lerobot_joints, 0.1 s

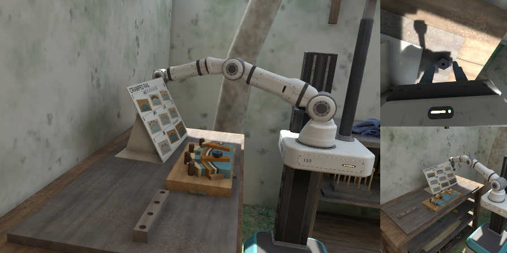R joints 102 68 40 0 73 -35, -95 -732 61, 0 0 -100, -92 -39 0, 45. Torso joints 469. Base. Camera 1470 -313 457, -96 -16 -25, -18 98 7
{"j1.pos": 102.0, "j2.pos": 67.5, "j3.pos": 39.7, "j4.pos": 0.1, "j5.pos": 72.8, "j6.pos": -34.8, "grip.pos": 41, "t1.pos": 469.0, "forward.pos": 0.0, "left.pos": 0.0, "turn_left.pos": 0.0}

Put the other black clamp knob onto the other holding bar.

{"j1.pos": 102.0, "j2.pos": 68.0, "j3.pos": 40.8, "j4.pos": 0.1, "j5.pos": 71.2, "j6.pos": -34.8, "grip.pos": 41, "t1.pos": 469.0, "forward.pos": -0.1, "left.pos": 0.1, "turn_left.pos": 0.0}
